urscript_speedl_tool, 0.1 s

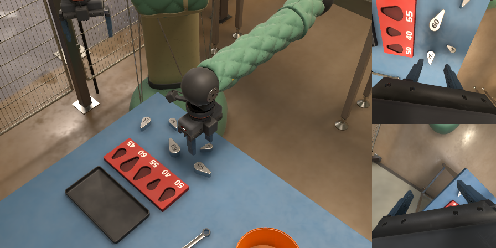R -309 783 1063, 0 100 0, 99 0 12, 110. L 9 907 741, 0 100 1, 73 0 68, 52. Camera 1013, -2 74 67, 100 3 0

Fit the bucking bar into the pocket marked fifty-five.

speedl(in_tool([0.001, -0.002, 0.000, 0.00, 0.00, 0.00]), a=5) # right
rq_move(0) # right
speedl(in_tool([0.004, -0.028, 0.123, 0.03, -0.02, -0.33]), a=5) # left
rq_move(134) # left
